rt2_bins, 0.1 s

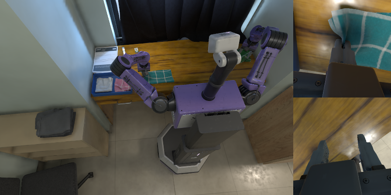R 493 -454 162, -1 0 -100, -57 -82 0, 56. L 475 321 53, 0 4 -100, 0 -100 -4, 4. Base. Camera -342 318 1179, 47 0 -88, -8 -100 -4

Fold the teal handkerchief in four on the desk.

0 128 128 128 128 128 128 104 128 127 131 138 129 128 246 128 128 128
